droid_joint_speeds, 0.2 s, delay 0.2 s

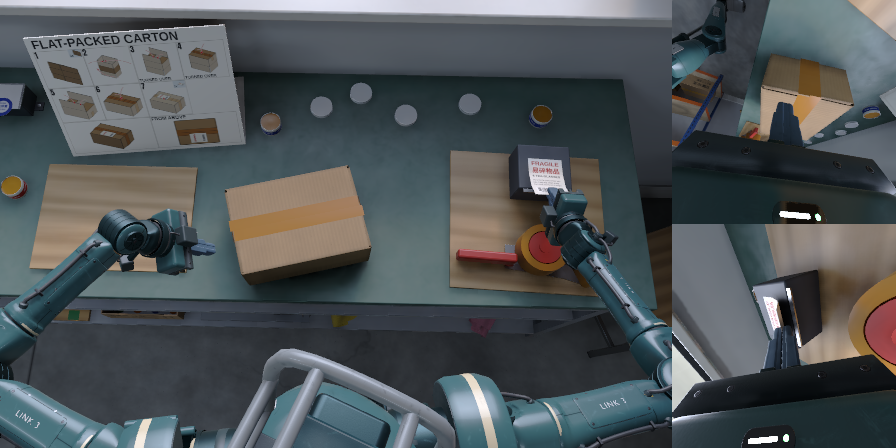R joints 17 84 -46 92 30 -18 -27, 497 -549 122, 76 -14 -63, -62 12 -78, 0. L joints 80 61 -90 108 103 -61 -44, 440 186 190, 4 -49 -87, 100 9 -1, 0. Torso joints 488. Base. Camera 122 -33 1265, 30 -4 -95, -12 -99 0

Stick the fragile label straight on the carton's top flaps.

[0.08, 0.29, 0.15, 0.38, 0.82, -0.05, -0.79, 1.00, 0.01, -0.04, 0.01, 0.01, -0.02, 0.00, 0.06, 1.00, 0.000, 0.000, 0.000, 0.00]
